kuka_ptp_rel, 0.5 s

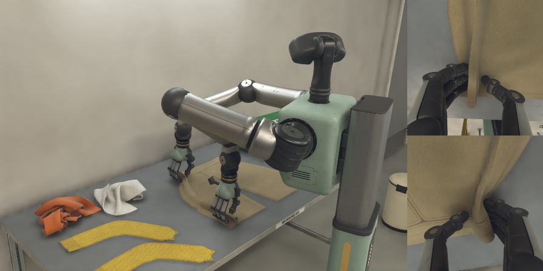R joints 96 9 -122 58 -64 21 75, 662 -120 18, 1 3 -100, 38 92 3, 27, tips 0 -21 143, 23 23 146, 0 24 146, -23 24 146. L joints 108 12 -125 132 -56 -6 -84, 329 73 18, 1 2 -100, -28 -96 -2, 24, tips 0 20 143, 23 -22 146, 0 -22 146, -23 -22 145. Torso joints 685. Base. Camera -264 1267 814, 48 -81 -34, -86 -51 2

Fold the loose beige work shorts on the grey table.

R: PTP_REL {A1 0.23, A2 0.60, A3 0.15, A4 0.78, A5 -0.07, A6 -0.26, A7 0.05}
R: GRIP(7.3)
R: SET_thumb({thumb_x 0.0, thumb_y 13.9, thumb_z -4.3})
R: SET_index({index_x 0.0, index_y -6.5, index_z -1.1})
R: SET_middle({middle_x 0.0, middle_y -7.1, middle_z -1.2})
R: SET_ring({ring_x 0.0, ring_y -7.7, ring_z -1.2})
L: PTP_REL {A1 -0.13, A2 -0.54, A3 0.29, A4 0.00, A5 -0.13, A6 -0.03, A7 0.62}
L: GRIP(4.9)
L: SET_thumb({thumb_x 0.0, thumb_y -13.4, thumb_z -4.4})
L: SET_index({index_x 0.0, index_y 8.5, index_z -1.5})
L: SET_middle({middle_x 0.0, middle_y 7.9, middle_z -1.4})
L: SET_ring({ring_x 0.0, ring_y 7.9, ring_z -1.5})
